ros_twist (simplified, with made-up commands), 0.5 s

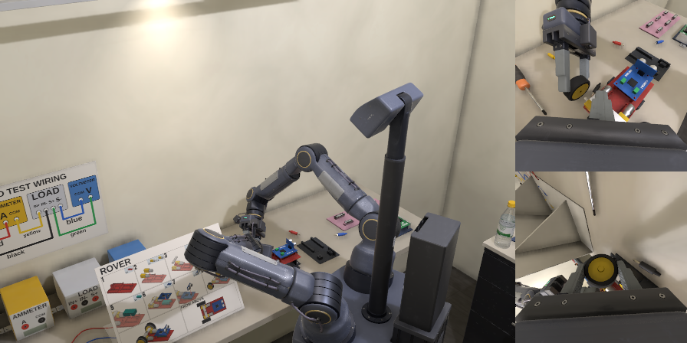R 495 -74 74, -37 78 -51, -22 -60 -77, 56. L 429 -55 107, 25 -73 -64, -94 -33 0, 0. Base. Camera -422 1185 1232, 50 -72 -47, -83 -56 -1

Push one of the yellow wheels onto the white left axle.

right_twist: {linear: {x: -0.010, y: 0.010, z: 0.003}, angular: {x: 0.02, y: 0.04, z: 0.02}}
right_gripper: {position: 0.046}
left_twist: {linear: {x: 0.000, y: 0.000, z: 0.000}, angular: {x: 0.00, y: 0.00, z: 0.00}}
left_gripper: {position: 0.000}
cmd_vel: {linear: {x: 0.000, y: 0.000}, angular: {z: 0.000}}
